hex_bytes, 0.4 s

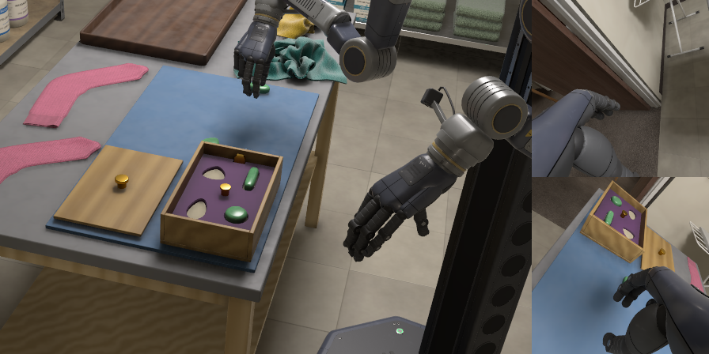R 59 914 1672, 0 100 -1, -37 -1 -93, 43, tips 15 18 124, 24 76 125, 6 76 125, -10 41 66, -22 39 60. L 238 741 939, 0 100 0, 93 0 37, 96, tips 15 12 123, 21 -106 124, 4 -106 125, -13 -107 122, -28 -104 102. Base. Camera 1025, 5 57 82, 100 -8 0

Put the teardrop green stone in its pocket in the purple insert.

6F94D18258017F07408CC8008008008008008008008008008008008008008008008078037FD800800800000800800800800800800800800800800800800800800800800800800
